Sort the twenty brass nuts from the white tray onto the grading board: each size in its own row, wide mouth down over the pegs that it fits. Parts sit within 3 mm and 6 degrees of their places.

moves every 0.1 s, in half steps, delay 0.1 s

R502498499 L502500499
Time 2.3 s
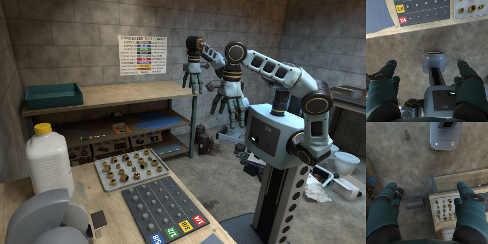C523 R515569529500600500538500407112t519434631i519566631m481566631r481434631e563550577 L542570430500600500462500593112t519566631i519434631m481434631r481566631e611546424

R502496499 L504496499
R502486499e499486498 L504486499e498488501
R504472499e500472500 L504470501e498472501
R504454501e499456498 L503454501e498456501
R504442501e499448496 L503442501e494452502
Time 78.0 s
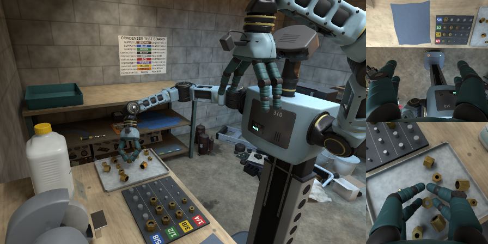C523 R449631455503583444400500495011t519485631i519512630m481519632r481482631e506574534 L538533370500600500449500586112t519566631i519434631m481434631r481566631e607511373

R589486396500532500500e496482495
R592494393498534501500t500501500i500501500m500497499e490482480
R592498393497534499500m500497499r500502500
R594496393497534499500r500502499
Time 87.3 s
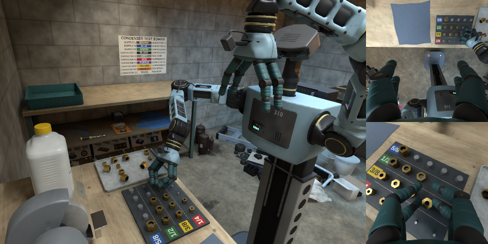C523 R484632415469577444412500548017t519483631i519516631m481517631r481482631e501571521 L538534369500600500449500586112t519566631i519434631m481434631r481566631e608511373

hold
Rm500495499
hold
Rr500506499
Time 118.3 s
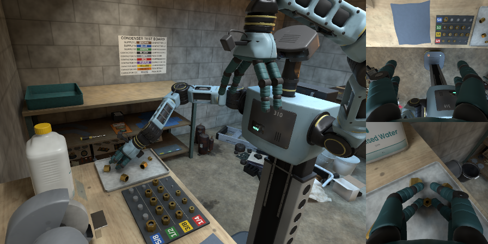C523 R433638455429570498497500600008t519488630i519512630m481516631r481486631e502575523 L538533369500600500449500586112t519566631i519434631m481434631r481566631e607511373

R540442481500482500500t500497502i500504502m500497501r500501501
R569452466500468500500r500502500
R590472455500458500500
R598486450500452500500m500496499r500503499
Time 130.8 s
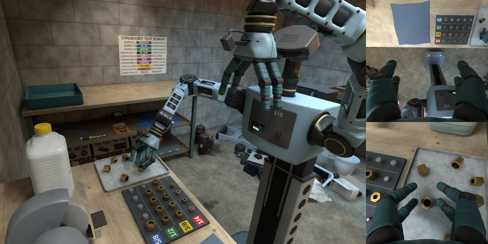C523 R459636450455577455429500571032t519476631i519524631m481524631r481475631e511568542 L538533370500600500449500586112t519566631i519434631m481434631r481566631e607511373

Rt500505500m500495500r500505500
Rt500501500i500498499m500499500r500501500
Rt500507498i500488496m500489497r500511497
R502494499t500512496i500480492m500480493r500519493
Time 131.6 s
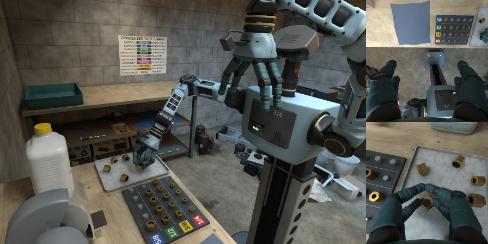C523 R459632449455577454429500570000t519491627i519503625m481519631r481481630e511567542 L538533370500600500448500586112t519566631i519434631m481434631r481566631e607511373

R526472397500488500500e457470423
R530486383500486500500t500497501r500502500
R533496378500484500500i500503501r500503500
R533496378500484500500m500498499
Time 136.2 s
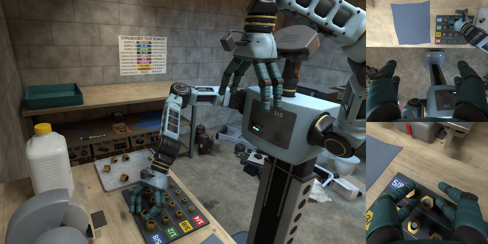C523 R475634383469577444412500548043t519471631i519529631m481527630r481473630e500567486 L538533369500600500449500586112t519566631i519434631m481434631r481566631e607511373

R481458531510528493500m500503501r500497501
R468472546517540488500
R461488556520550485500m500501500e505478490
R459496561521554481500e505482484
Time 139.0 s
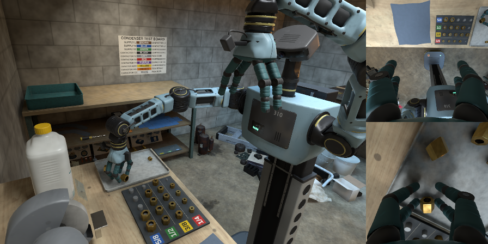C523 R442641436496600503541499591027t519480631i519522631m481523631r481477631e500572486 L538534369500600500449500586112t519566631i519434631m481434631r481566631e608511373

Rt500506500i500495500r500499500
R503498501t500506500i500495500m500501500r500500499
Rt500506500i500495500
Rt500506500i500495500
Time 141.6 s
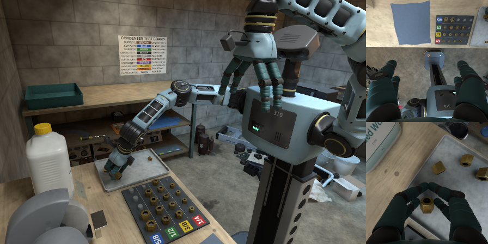C523 R436636435452585521540500592000t519496631i519509631m481522631r481478631e500564486 L538533369500600500448500586112t519566631i519434631m481434631r481566631e608511373

R519498494520486548500t500502499e503498495
R519498494518484549500e498516494
R520500496516486550500i500496498e499520492
R520502496515486548500
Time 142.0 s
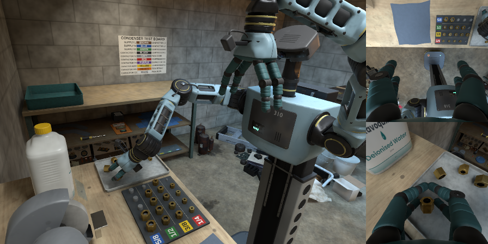C523 R438635434428565524531500595000t519496631i519509631m481522631r481478631e500564486 L538533369500600500449500586112t519566631i519434631m481434631r481566631e607511373

R518504496513488542500
R516502497511490534500
R512500498508492525500
R508500499505494515500
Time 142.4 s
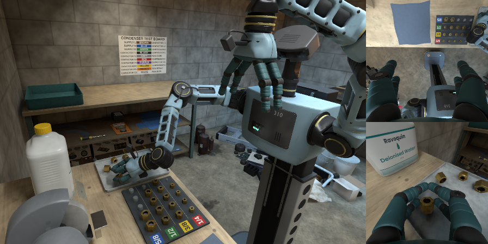C523 R440635433414546522525500597000t519496631i519509631m481522631r481478631e501566483 L538533369500600500449500586112t519566631i519434631m481434631r481566631e607511373

R504498501502498508500
hold
hold
hold
R501500502i500497499
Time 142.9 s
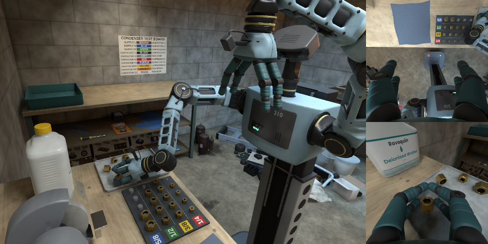C523 R441635433412543522524500597000t519496631i519509631m481522631r481478631e501566482 L538533369500600500449500586112t519566631i519434631m481434631r481566631e607511373

R499500503t500496500i500502499m500497499r500503499
Rt500484501i500513501m500502500r500498500
R499494503t500477500i500520500m500506500r500494500
R503480501499496496500t500478500i500519501m500506500r500494500
R504464501498490492500i500512500m500505500
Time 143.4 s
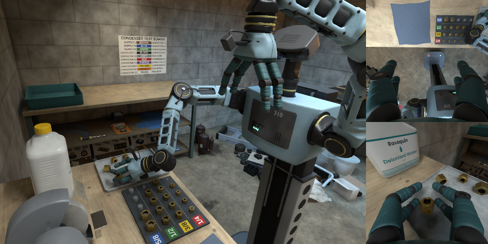C523 R440635433412543522524500597026t519479632i519521631m481525631r481475631e501566482 L538533369500600500448500586112t519566631i519434631m481434631r481566631e607511373

R505462503496478482500t500495500
R501472504496468474500i500501500m500501500
R501486504497458465500e490480589
R501494502499456463500e493494590
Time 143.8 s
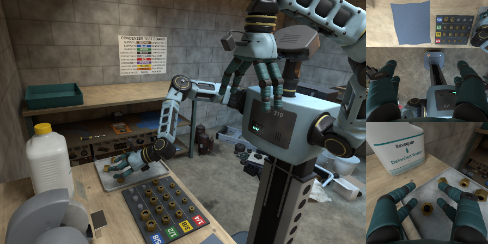C523 R441630433415553509510499599042t519471631i519529631m481528631r481472631e500560490 L538533369500600500449500586112t519566631i519434631m481434631r481566631e607511373

R500498500500454460500
R499500498502454461500t500501500i500499500e499508570
R499506496502460468500
R499512498503468476500
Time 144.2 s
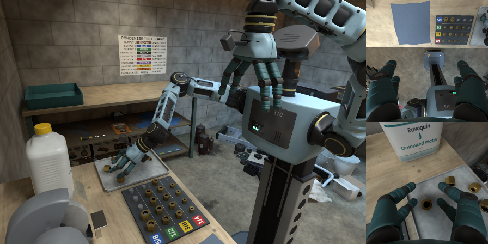C523 R441630433432572487480499598041t519471631i519528631m481528631r481472631e499560507 L538533369500600500448500586112t519566631i519434631m481434631r481566631e608511373

R501510497501480485500
hold
hold
hold
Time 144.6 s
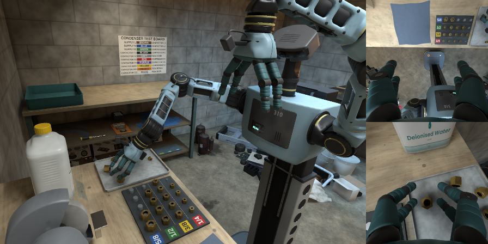C523 R441632432439577482472500596040t519472631i519528631m481528631r481472631e499561509 L538533369500600500448500586112t519566631i519434631m481434631r481566631e608511373

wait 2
R503518501500494500500t500506500i500494500m500495500r500505500
R503534501500488500500
R503534501500488500500t500506500m500495500r500505500
Rt500505500i500494500m500495500r500505500
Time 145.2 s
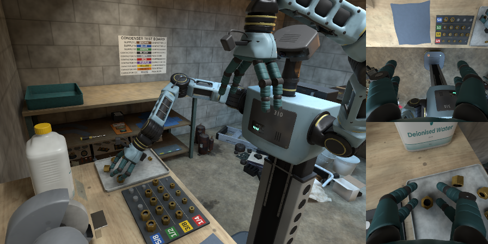C523 R441636432440577480468500595031t519477631i519524631m481525631r481475631e499563509 L538533369500600500449500586112t519566631i519434631m481434631r481566631e608511373

Rm500495500r500505500
Ri500498500m500499500r500501500
Rt500506498i500491497m500492498r500508498
R503494501t500501500i500499500m500498500r500503500
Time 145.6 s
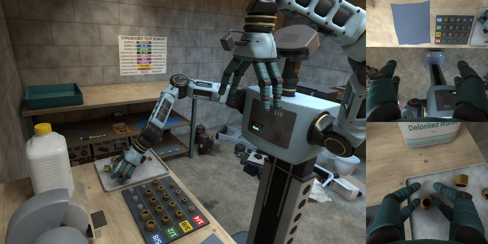C523 R441637432440577478466500594023t519481631i519520631m481521631r481479631e499563509 L538533369500600500449500586112t519566631i519434631m481434631r481566631e608511373

R503470501
R505446496500498500500
R521440474500486500500m500498500r500503500
R539452450500474500500m500497500
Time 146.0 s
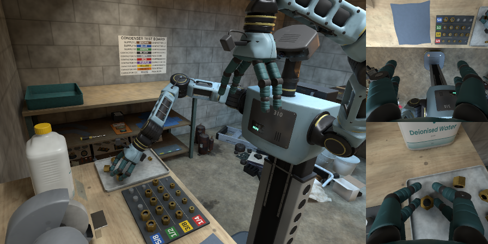C523 R441633432440577478466500594020t519482631i519518631m481521631r481480631e499561511 L538533369500600500448500586112t519566631i519434631m481434631r481566631e608511373

R552474431500462500500
R557488421500458500500m500496499r500503499
R559496421500456500500e498496467
R559498421500456500500m500496499r500504499e499494465
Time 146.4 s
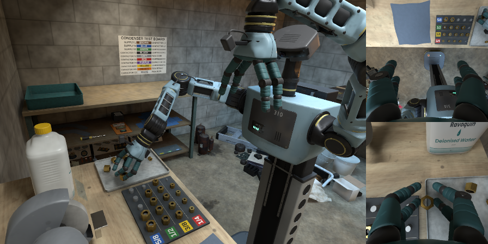C523 R449627420446577466446500584020t519482631i519518631m481520632r481480632e499559507 L538533369500600500448500586112t519566631i519434631m481434631r481566631e607511373

R561496420498456501500m500496499
R561498420498456501500
R561500420498456501500m500495499
R557502423500456500500r500505499
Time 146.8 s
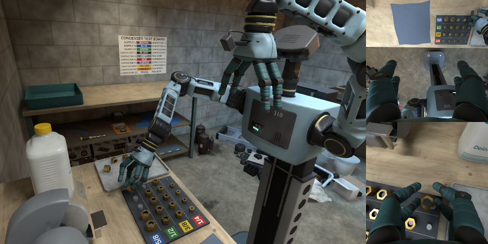C523 R460627405457577453426500567021t519482631i519518631m481520632r481480632e499559501 L538533369500600500449500586112t519566631i519434631m481434631r481566631e607511373

R550514434500462500500m500495498r500505498
R541524449500470500500
R526522471497482499500m500495498
hold
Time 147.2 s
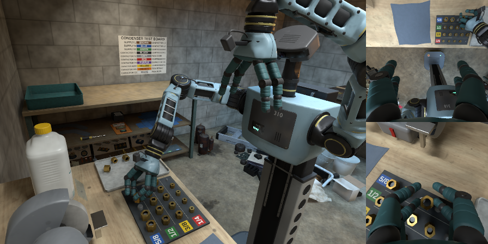C523 R468630394468577445413500550021t519482631i519518631m481520631r481480631e499561495 L538533369500600500449500586112t519566631i519434631m481434631r481566631e607511373

Rr500506498
Rm500494498
hold
hold
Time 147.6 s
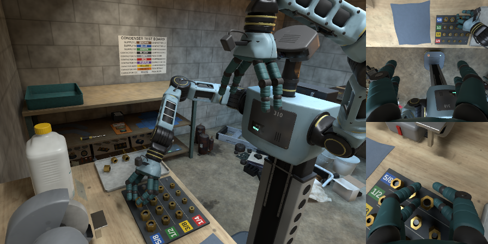C523 R469631393470577443412501548021t519482631i519518631m481520631r481480631e499562495 L538533369500600500449500586112t519566631i519434631m481434631r481566631e607511373

R502500499r500506498
R502502499
R502504499r500507498
R503508501m500493498
R503512501
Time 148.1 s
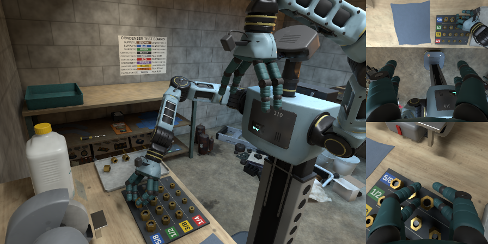C523 R469632393470577443412501548021t519482631i519518631m481520631r481480631e499562494 L538533369500600500448500586112t519566631i519434631m481434631r481566631e607511373

R503514501
R503512501
R503512501
R503510501r500508498
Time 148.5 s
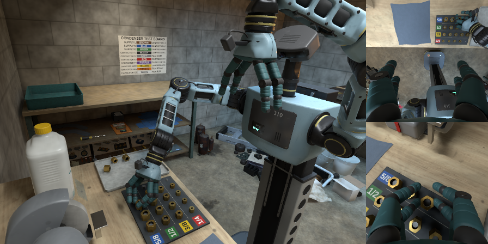C523 R469634393470577444412501548021t519482631i519518631m481520631r481480631e499564494 L538533369500600500449500586112t519566631i519434631m481434631r481566631e607511373

R503508501m500492498
hold
hold
hold
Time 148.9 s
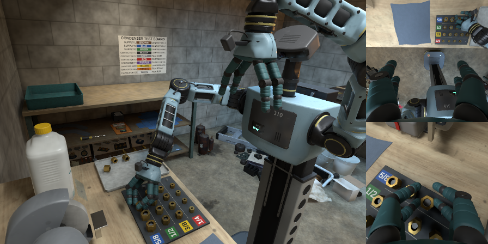C523 R469635393470577443412501548021t519482631i519518631m481520631r481480631e499564494 L538533369500600500449500586112t519566631i519434631m481434631r481566631e607511373

R503498501t500489500i500511500m500504499r500496499
R501494502m500506499r500494499e501492497
R498476507502504499500m500507499r500493499
R488458516504508499500m500507500r500493500
R468456539508522498500m500505501r500495501
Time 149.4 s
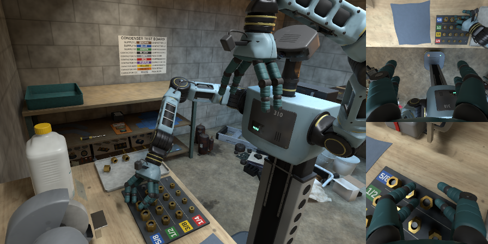C523 R468632394469577445413501550041t519471631i519529631m481526630r481474630e499562494 L538534369500600500449500586112t519566631i519434631m481434631r481566631e608511373

R447468563509532495500m500504501r500496501
R431484579510542493500
R423494587512544490500
R421498588513546488500
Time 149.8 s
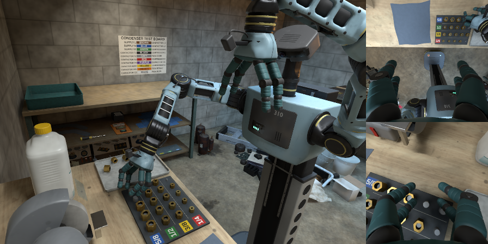C523 R457628406461581457426501567042t519471631i519529631m481529631r481471631e499559499 L538533369500600500448500586112t519566631i519434631m481434631r481566631e608511373

R421500588513546488500e501496510
R423500587511546488500e502494506
R423500589509546489500e499502503
R423498589509548489500e500504500
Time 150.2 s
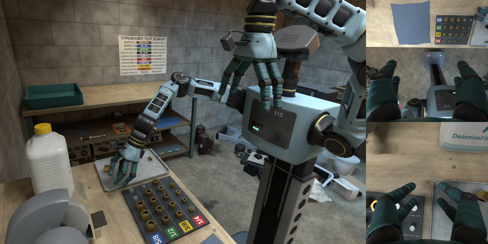C523 R443629421458587473447501585042t519471631i519529631m481529631r481471631e499559502 L538533369500600500448500586112t519566631i519434631m481434631r481566631e607511373

R424500591508548487500
R423500589508546487500
R425502589506544486500
R433504580505540488500
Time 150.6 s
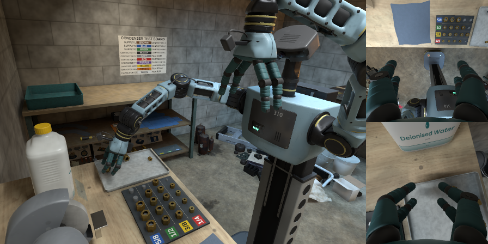C523 R429629437461591488472501596042t519471631i519529631m481529631r481470631e499561501 L538533369500600500449500586112t519566631i519434631m481434631r481566631e607511373

R444506568503534491500
R461512550502526493500
R476514531503516497500
R490510516502508499500
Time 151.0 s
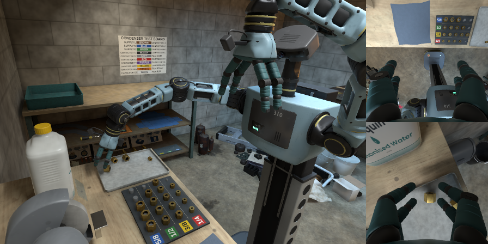C523 R421631447465594496489501599042t519471631i519529631m481529631r481470631e499565498 L538533370500600500449500586112t519566631i519434631m481434631r481566631e608511373

hold
R503500501
hold
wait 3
R504498499
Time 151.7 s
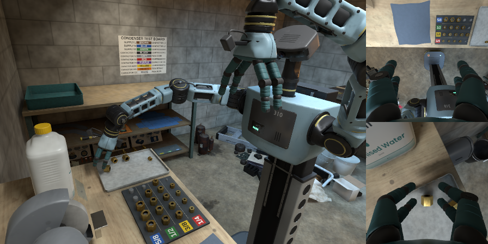C523 R420632448465593497491500600042t519471631i519529631m481529631r481470631e499565497 L538533369500600500449500586112t519566631i519434631m481434631r481566631e608511373

R506496498
hold
hold
hold
R504526501t500506500i500495500m500495500r500505500
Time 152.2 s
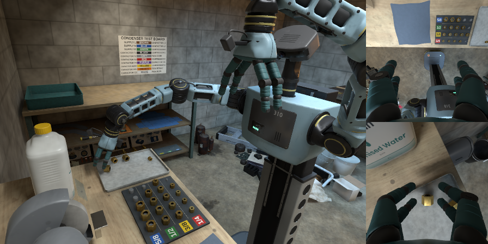C523 R420632448465593497491500600042t519471631i519529631m481529631r481470631e499565497 L538533369500600500449500586112t519566631i519434631m481434631r481566631e608511373

R504550501
R504548501i500495500m500495500r500505500
Rt500506500i500495500m500495500r500505500
R504506501t500506500i500494500m500495500r500505500
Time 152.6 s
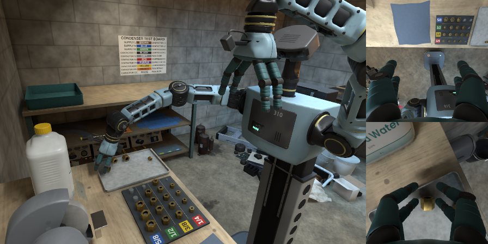C523 R420639448465594497491500600032t519476631i519525631m481525631r481475631e498568496 L538533369500600500448500586112t519566631i519434631m481434631r481566631e608511373

Rt500506500m500495500r500505500
R504498501t500506500i500494500m500501500r500505500
Rt500506500i500494500m500501500r500501500
Rt500506500i500494500
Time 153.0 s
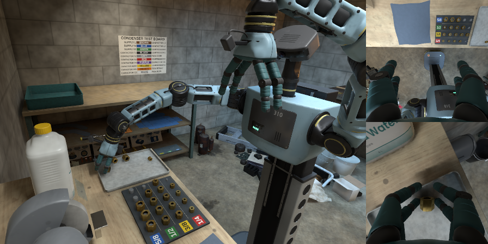C523 R421639448465593497491500600017t519485631i519518631m481524632r481478632e498569496 L538533369500600500448500586112t519566631i519434631m481434631r481566631e608511373

Rt500506500i500494500
Rt500506500i500494500
Rt500506500i500494500
Rt500506500i500494500
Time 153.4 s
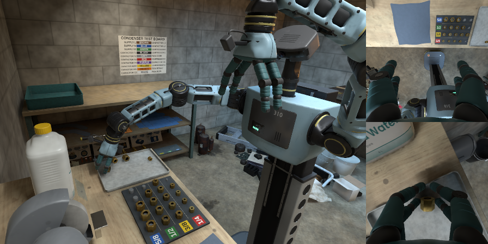C523 R421639448465593497491500600005t519491631i519512631m481524632r481478632e498569496 L538533369500600500448500586112t519566631i519434631m481434631r481566631e608511373

Ri500494500
Ri500494500
Rt500504498i500495497m500493498r500507498
hold
Ri500496497
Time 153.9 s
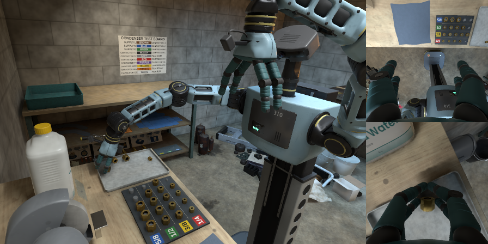C523 R421639448465593497491500600000t519495631i519508631m481523631r481479631e498569496 L538533369500600500449500586112t519566631i519434631m481434631r481566631e608511373

hold
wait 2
R504496501
R508484499501502502500
R515474495500508506500
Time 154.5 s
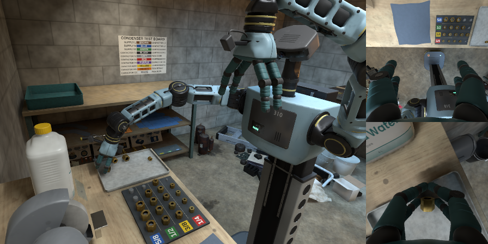C523 R421639448464593497491500600000t519496631i519508631m481523631r481479631e498568497 L538533369500600500449500586112t519566631i519434631m481434631r481566631e608511373

R531474486499518517500t500502498i500496498
R551482475500528525500
R566490469501534531500t500502499e504470505
R573494464503538535500t500502499e503486489
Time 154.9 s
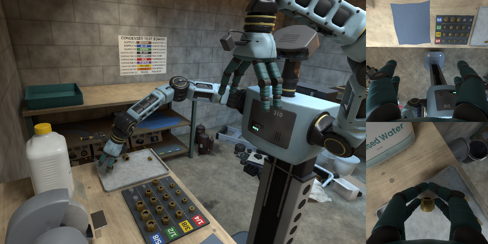C523 R427635444453588503505500600000t519495630i519508631m481523631r481479631e499562500 L538533370500600500448500586112t519566631i519434631m481434631r481566631e608511373

R572496462505538536500e502502472
R568496462506538538500t500502499e501510451
R555498470508534539500e505508436
R541500478511528543500e508512432
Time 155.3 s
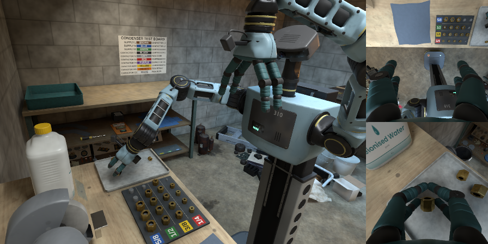C523 R437635439438577516524500597000t519495630i519508631m481523631r481479631e499562497 L538533369500600500449500586112t519566631i519434631m481434631r481566631e607511373

R529500487516524545500e509530436
R523500493519520546500e510542432
R521504493521520548500
R518504492521518546500
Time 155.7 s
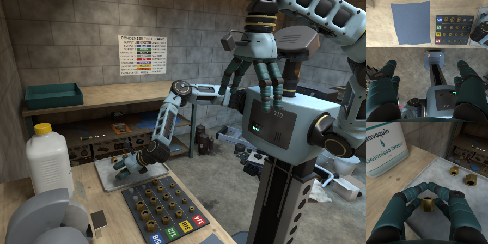C523 R442634437422553534539499592000t519495630i519508630m481523631r481479631e501567483 L538533369500600500449500586112t519566631i519434631m481434631r481566631e607512373

R517504493519516540500
R513502494515514533500
R510500497512510524500
R508500499507506517500i500497498
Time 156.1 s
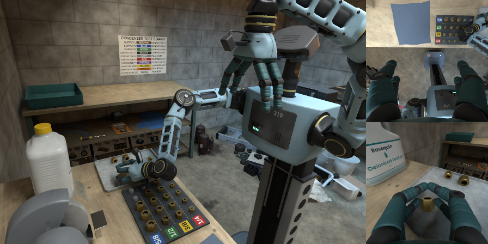C523 R444635436416532545547500588000t519495630i519508630m481523631r481479631e505573473 L538533369500600500449500586112t519566631i519434631m481434631r481566631e607512373

hold
R503500501
Ri500497499
hold
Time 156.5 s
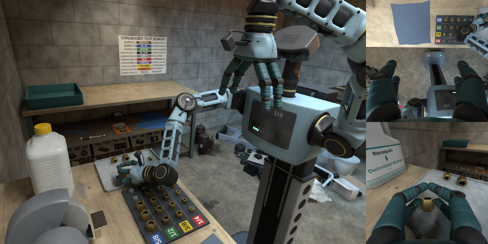C523 R444635436416528546548500588000t519495630i519508630m481523631r481479631e505575471 L538533369500600500449500586112t519566631i519434631m481434631r481566631e607512373

hold
R503498501
hold
R501498504
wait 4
R501498502t500500499i500498499m500495499r500505499
